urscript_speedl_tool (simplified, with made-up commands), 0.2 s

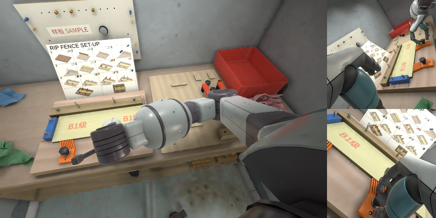R -192 565 246, 0 100 -1, -33 1 94, 37, tips 22 29 153, 34 87 154, 9 86 154. L -710 412 186, 26 94 23, -71 35 -62, 119, tips 21 14 152, 30 -130 154, 6 -130 154. Base. Head -27 54. Camera 653, 0 81 59, 100 0 0

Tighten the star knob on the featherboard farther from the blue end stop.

right: speedl(in_tool([0.010, -0.001, 0.000, 0.00, 0.00, 0.28]), a=5)
right: rq_move(177)
right: set_thumb([0.000, 0.000, 0.000])
right: set_index([0.000, 0.000, 0.000])
right: set_middle([0.000, 0.000, 0.000])
left: speedl(in_tool([0.000, 0.000, 0.000, 0.00, 0.00, 0.00]), a=5)
left: rq_move(0)
left: set_thumb([0.000, 0.000, 0.000])
left: set_index([0.000, 0.000, 0.000])
left: set_middle([0.000, 0.000, 0.000])
set_base([0.000, 0.000, 0.00])
set_head([0.00, 0.00])
